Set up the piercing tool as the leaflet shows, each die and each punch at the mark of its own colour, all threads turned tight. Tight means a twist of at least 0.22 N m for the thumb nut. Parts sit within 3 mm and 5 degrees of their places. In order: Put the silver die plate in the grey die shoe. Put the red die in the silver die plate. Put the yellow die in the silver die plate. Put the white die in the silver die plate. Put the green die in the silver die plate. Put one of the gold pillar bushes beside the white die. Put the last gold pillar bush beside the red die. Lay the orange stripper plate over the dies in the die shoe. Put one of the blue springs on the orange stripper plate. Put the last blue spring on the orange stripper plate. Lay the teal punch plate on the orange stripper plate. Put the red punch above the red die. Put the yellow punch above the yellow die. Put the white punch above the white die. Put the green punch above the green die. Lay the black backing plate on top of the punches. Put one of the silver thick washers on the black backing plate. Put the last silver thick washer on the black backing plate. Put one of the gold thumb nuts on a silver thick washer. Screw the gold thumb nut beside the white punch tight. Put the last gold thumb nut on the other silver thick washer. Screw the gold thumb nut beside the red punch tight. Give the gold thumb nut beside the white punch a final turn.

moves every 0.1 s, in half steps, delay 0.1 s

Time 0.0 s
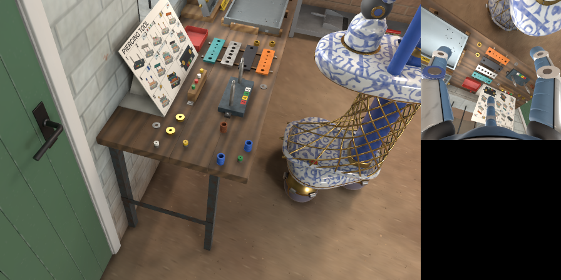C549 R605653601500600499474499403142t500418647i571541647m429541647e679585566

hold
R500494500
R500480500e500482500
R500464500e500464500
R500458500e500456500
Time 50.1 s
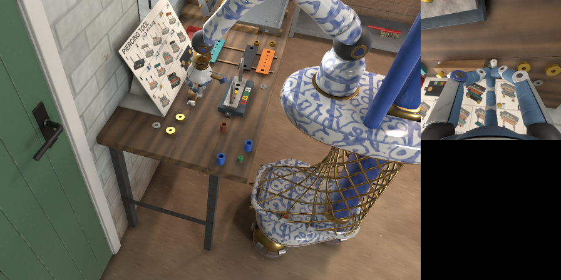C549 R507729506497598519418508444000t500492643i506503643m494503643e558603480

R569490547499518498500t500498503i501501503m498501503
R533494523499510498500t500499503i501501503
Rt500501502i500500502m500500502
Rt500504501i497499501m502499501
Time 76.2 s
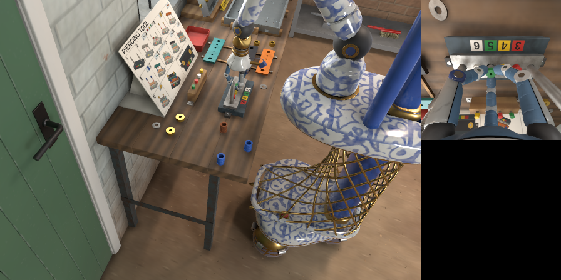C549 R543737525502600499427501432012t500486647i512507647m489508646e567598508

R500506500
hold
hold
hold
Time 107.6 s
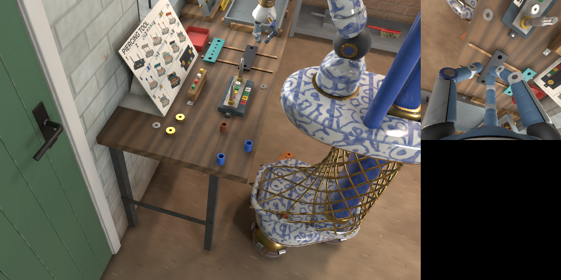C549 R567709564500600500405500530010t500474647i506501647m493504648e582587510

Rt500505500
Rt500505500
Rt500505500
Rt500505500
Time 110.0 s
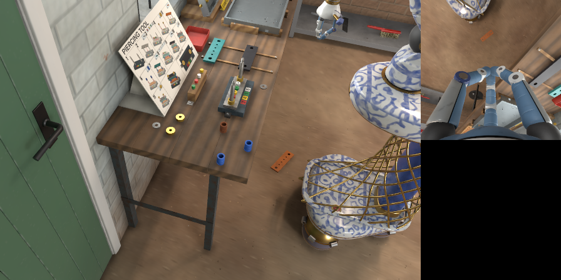C549 R632709574500600500405500530000t500492647i506503647m494503647e647587520

Rt500504498
Rm505496497
Ri495497497
hold
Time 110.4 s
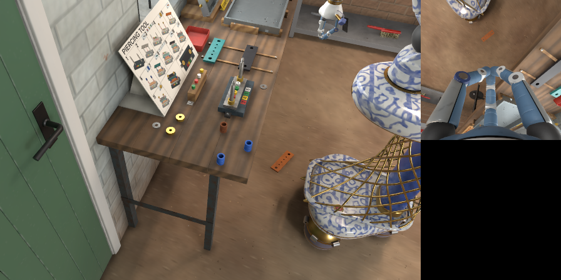C549 R634709575500600500405500530000t500491647i506503647m494503648e650587521

hold
hold
hold
R500504500
R500512500e500512500
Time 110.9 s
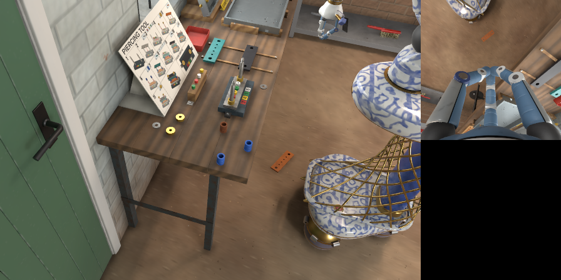C549 R634709575500600500405500530000t500491647i506502647m494503648e650587521

R500518500e502520499
R500522500e501526497
R500528500e500530500
R500536500e500536500
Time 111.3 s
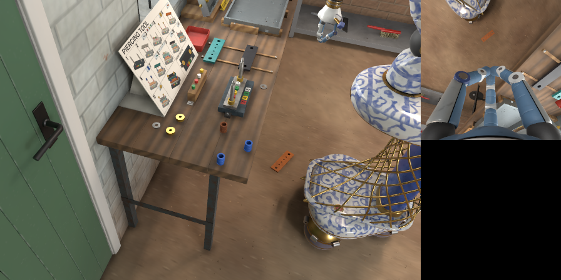C549 R634714575500600500405500530000t500491647i506502647m494503648e649591521

R500542500e500540500
R500546500t500504498e499544503
R500550500m504496497e495546504
R500548500i496497497e497544503
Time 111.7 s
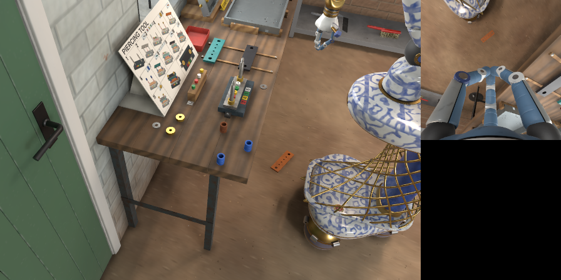C549 R634724575500600500405500530000t500491647i506502647m494503648e649600521

R500540500e500540500
R500536500e502538499
R500538500m504497497e502538499
R500540500e500540500
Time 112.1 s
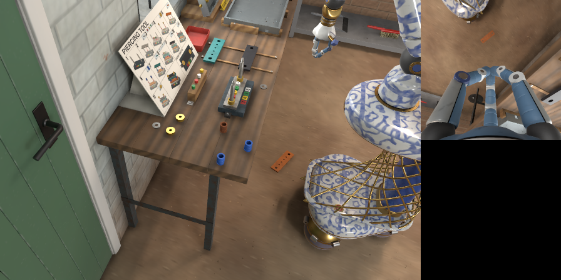C549 R634734575500600500405500530000t500491647i507502647m494503647e649609522

R500540500e500540500
R500538500e502540499
R500538500e502540499
R500542500e498542501
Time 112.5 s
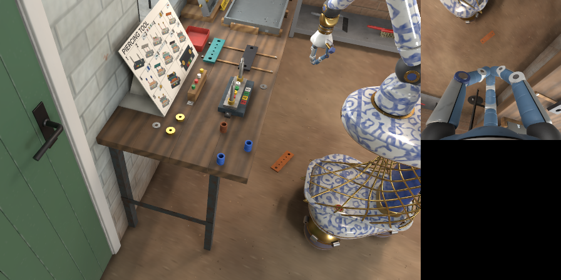C549 R634743575500600500405500530000t500491647i507502647m493503647e649618522

R500542500e498542501
R500538500e501540497
R500540500e502540499
R500540500t500503498e500540500
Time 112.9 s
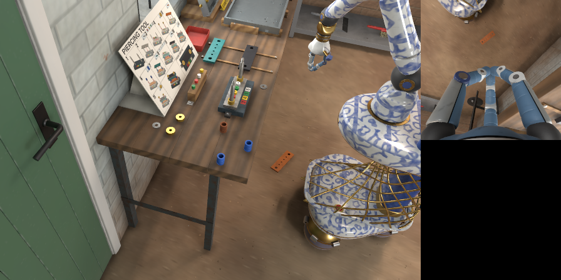C549 R634752575500600500405500530000t500491647i507502647m493503647e649627521

R500538500e500540500
R500538500e500540500
R500542500e498542501
R500542500e500540500
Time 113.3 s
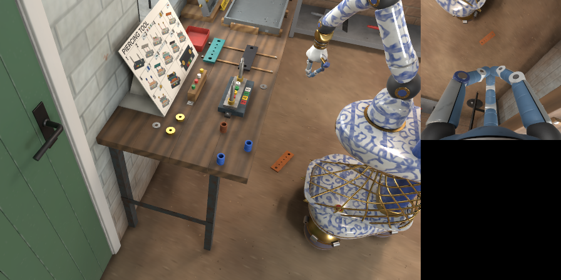C549 R634761575500600500405500530000t500491647i506502647m493503647e649636522

R502538499e502540499
R502540499e500540500
R500540500e498540501
R498538501e500540500
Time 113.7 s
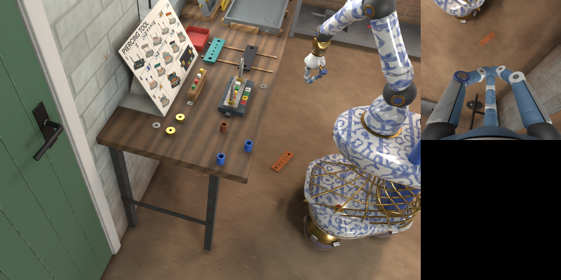C549 R634770574500600500405500530000t500491647i506502647m493503647e649646522

R500536500e502540499
R500540500e500540500
R500540500e500540500
R500540500e500540500
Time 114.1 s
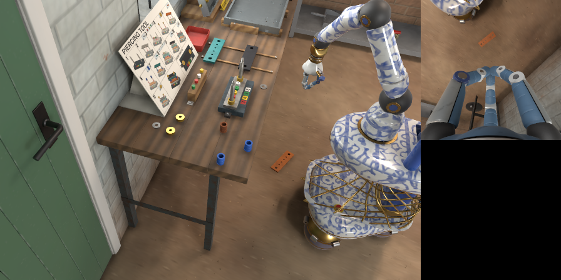C549 R634779575500600500405500530000t500491647i506502647m493503647e649654521

R500538500e500540500
R500540500e500540500
R500538500e502540499
R500540500i496498497e502540499
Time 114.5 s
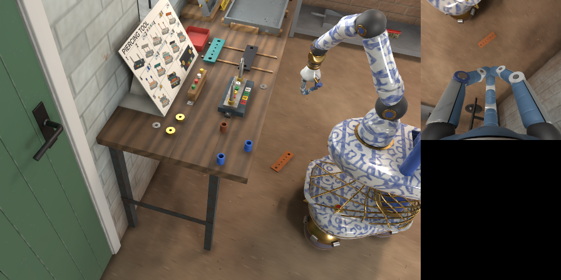C549 R634788575500600500405500530000t500491647i506502647m493503647e649663522

R500540500e500540500
R500540500e500540500
R500542500e498542501
R500540500e500540500
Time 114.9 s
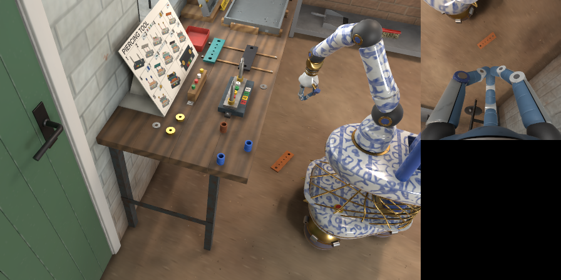C549 R634797575500600500405500530000t500491647i507502646m494503647e649672522

R500540500e500540500
R500538500e502540499
R500532500e505538496
R500526500e506534493
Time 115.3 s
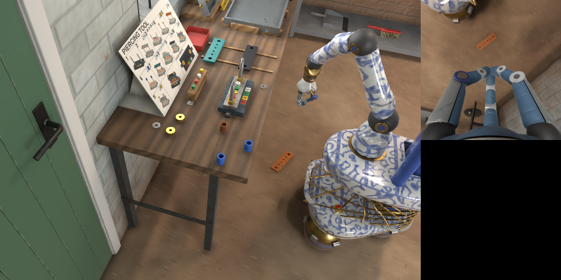C549 R634806575500600500405500530000t500491647i507502646m494503647e649683521

R500520500e501524497
R500514500t500504498e500514500
R500508500e498508501
hold
